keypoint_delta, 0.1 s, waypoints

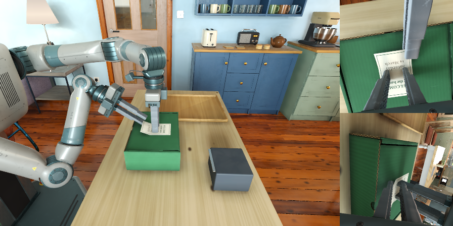R -107 389 629, 85 51 -15, 51 -86 -1, 16. L -52 400 593, 0 100 0, 2 0 100, 30. Base. Camera 497, 0 50 87, 100 -1 0

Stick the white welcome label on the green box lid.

R498499500498505501503498500 L500506500500500504500500496 B500500500
